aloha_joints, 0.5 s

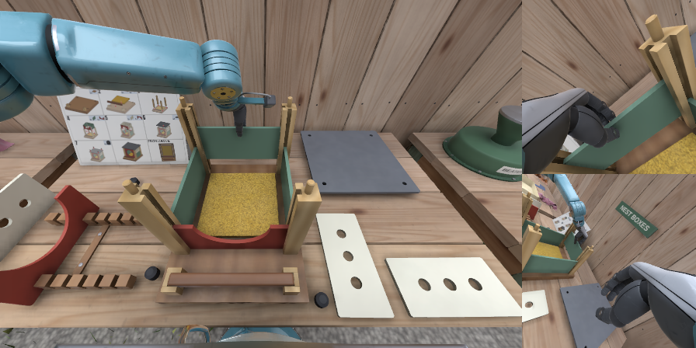R joints 125 99 -71 114 118 -82 -10, 356 -400 371, 21 14 -97, 80 55 25, 23, tips 15 28 124, 24 66 126, 6 66 126. L joints 120 19 -110 93 69 -69 84, 589 61 198, 5 1 -100, -100 -6 -5, 3, tips 15 -38 124, 24 -55 125, 6 -57 125. Torso joints 291. Base. Head 0 48. Camera 154 0 494, 67 0 -74, 0 -100 0
[2.091, 0.327, -1.918, 1.624, 1.208, -1.205, 1.472, 0.03, 0.015, -0.038, 0.124, 0.024, -0.055, 0.125, 0.006, -0.057, 0.125, 2.180, 1.733, -1.236, 1.995, 2.060, -1.438, -0.167, 0.24, 0.015, 0.028, 0.124, 0.024, 0.066, 0.126, 0.006, 0.066, 0.126, 0.291, 0.000, 0.000, 0.000, 0.001, 0.838]

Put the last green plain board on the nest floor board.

[1.996, 0.320, -1.979, 1.638, 1.088, -1.143, 1.568, 0.00, 0.018, -0.060, 0.114, 0.021, -0.041, 0.119, 0.005, -0.047, 0.120, 2.178, 1.735, -1.238, 1.997, 2.059, -1.435, -0.169, 0.24, 0.015, 0.027, 0.124, 0.024, 0.065, 0.126, 0.006, 0.066, 0.126, 0.292, 0.000, 0.000, 0.000, 0.000, 0.838]
